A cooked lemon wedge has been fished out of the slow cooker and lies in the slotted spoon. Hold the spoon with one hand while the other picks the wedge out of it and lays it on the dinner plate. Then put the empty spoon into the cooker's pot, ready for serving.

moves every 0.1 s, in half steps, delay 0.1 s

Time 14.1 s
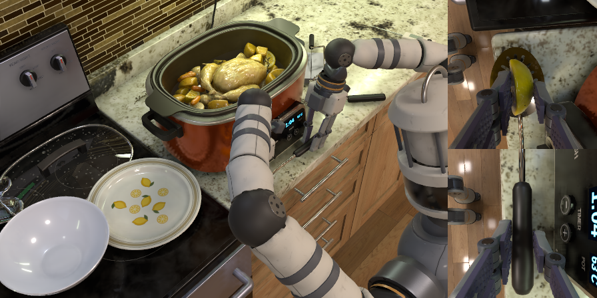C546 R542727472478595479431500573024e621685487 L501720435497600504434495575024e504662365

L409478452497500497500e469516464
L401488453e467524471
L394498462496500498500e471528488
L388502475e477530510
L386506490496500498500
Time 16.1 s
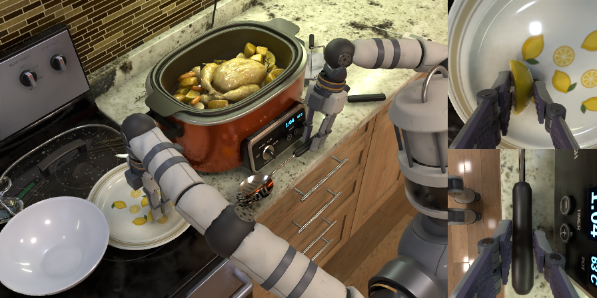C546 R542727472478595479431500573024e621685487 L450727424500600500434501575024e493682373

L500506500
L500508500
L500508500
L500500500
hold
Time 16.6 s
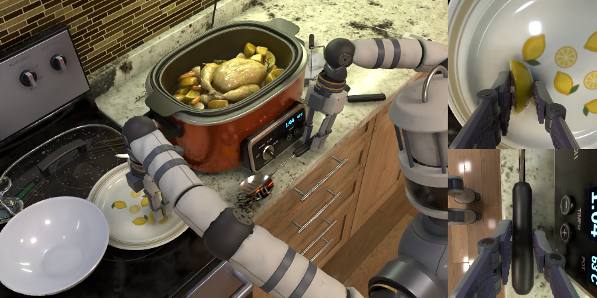C546 R542727472478595479431500573024e621685487 L450728424500600500434500575024e492682373

hold
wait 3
L500500500500500500514
hold
hold
hold
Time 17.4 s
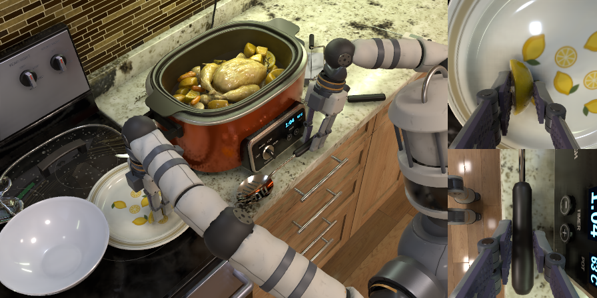C546 R542727472478595479431500573024e621685487 L450728424500600500434500575037e493682373

hold
hold
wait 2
R503482492501506502500 L500484500
R508462485504514505500 L502464499
R515438474507520508500 L511444491
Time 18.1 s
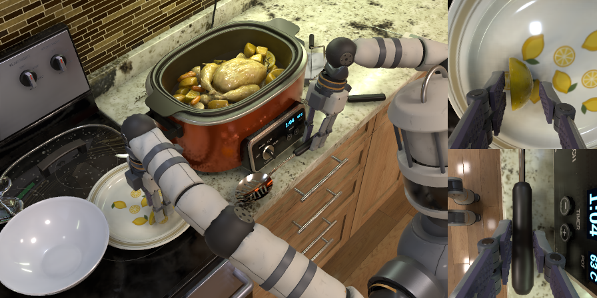C546 R543723470475595482435498576024e623683486 L450724424500600500434500575038e494681374

R518420466506526510500 L520436480500500500540
R520408459508532512500 L537438463500500500540
R520406456508534512500e526452472 L552450447500500500540
R519406457509532511500e515460474 L558458442500500500540
R520404459510532512500e500468479 L555462445500500497540
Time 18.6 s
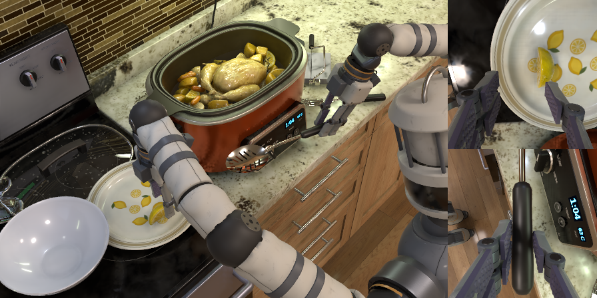C546 R548700460463593498460485590024e630671479 L460710414499600500434499575076e495668358

R518406463509534513500e492470478 L543470458500500497540
R515414469508534512500e486470478 L529480472500500497528
R507436483508532512500e488472476 L512492487
R496456501509532511500e493472477
R477474528508532506500e482478479 L500502500
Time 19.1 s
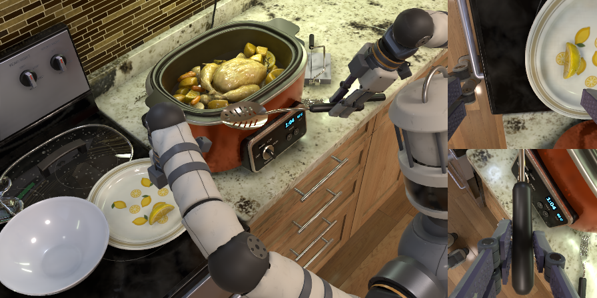C546 R551681454455587519491475596024e628663473 L467706407500600501434500575120e496664348

R459482551506528500500e466484482
R443488565503522495500e446492486
R434490570501516492500e432494482
R431492573498512489500
R432494572498510486500
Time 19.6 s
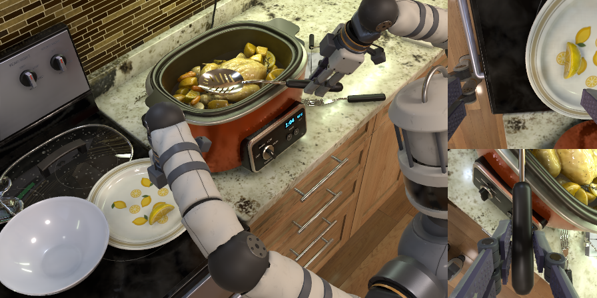C546 R535677472468591526508475597024e612660468 L467706407500600500434500575120e496665349

R443496560498508486500
R457502545498506486500
R475506527497504484500
R488508513496502483500
R494510505496500483500
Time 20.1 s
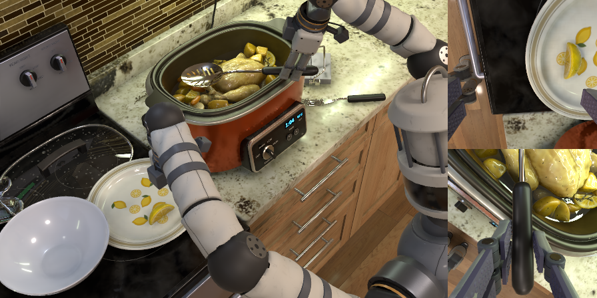C546 R527678480482596523509479597024e592662457 L467705407500600500434500575120e496664348

R497510503495500485500
hold
hold
hold
hold
R499504498
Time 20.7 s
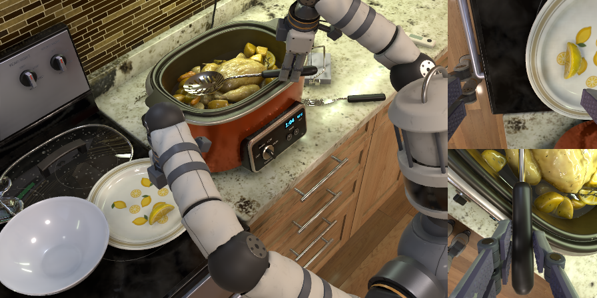C546 R527679481488597521507480598024e585663452 L467705407500600500434500575120e496664348

R499506498
R500508500
R500508500
R500508500
R500508500
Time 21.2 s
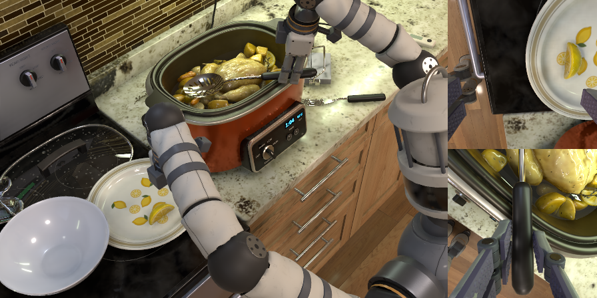C546 R527681481488597521507480598024e588663455 L467705407500600500434500575120e496664348

R500500500500500500500
hold
hold
hold
hold
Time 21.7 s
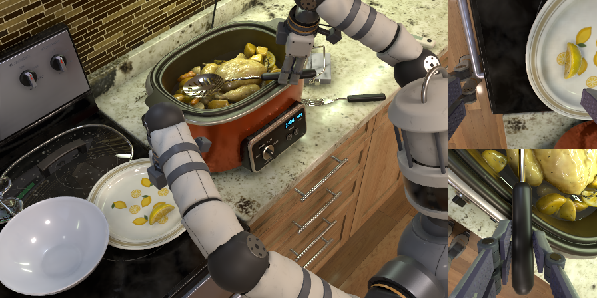C546 R527681481488597521507480598024e588663455 L467705407500600500434500575120e496664348

hold
R500500500499500498515
hold
hold
hold
hold
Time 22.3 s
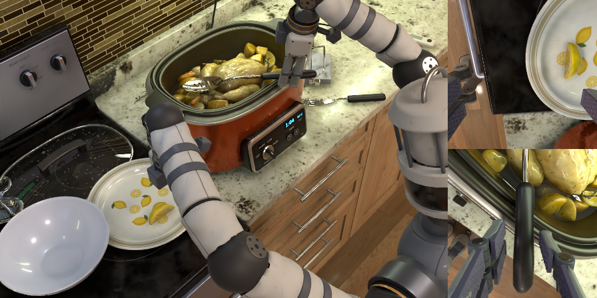C546 R527681481488597521507480598039e587664454 L467705407500600500434500575120e496664348

hold
hold
hold
hold
R503486497
